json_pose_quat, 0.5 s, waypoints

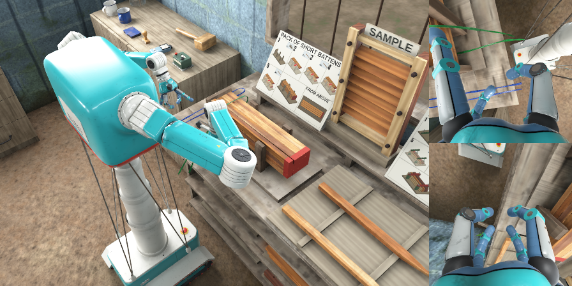R 261 -315 1021, 0 0 -100, 86 -51 0, 36, tips 0 -25 123, 25 0 123, 0 24 123, -24 0 123. L 319 70 983, 1 -48 -88, -88 -42 22, 30, tips 0 22 111, 95 0 110, 0 -21 111, -95 0 110. Base. Camera -325 -1128 2093, 40 58 -71, 78 -62 -6
{"right": {"position": [0.261, -0.315, 1.021], "rotation": [0.000, 0.869, 0.496, -0.001], "gripper": 0.036, "thumb": [0.000, -0.025, 0.123], "index": [0.025, 0.000, 0.123], "middle": [0.000, 0.024, 0.123], "ring": [-0.024, 0.000, 0.123]}, "left": {"position": [0.319, 0.070, 0.983], "rotation": [0.209, 0.832, -0.497, 0.132], "gripper": 0.030, "thumb": [0.000, 0.022, 0.111], "index": [0.095, 0.000, 0.110], "middle": [0.000, -0.021, 0.111], "ring": [-0.095, 0.000, 0.110]}, "base": [0.000, 0.000, 0.000]}

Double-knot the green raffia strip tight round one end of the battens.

{"right": {"thumb": [0.000, -0.025, 0.124], "index": [0.024, 0.000, 0.123], "ring": [-0.025, 0.000, 0.123]}, "left": {"position": [0.330, 0.079, 0.973], "rotation": [0.306, 0.894, -0.259, 0.199], "index": [0.096, 0.000, 0.109], "ring": [-0.097, 0.000, 0.108]}}
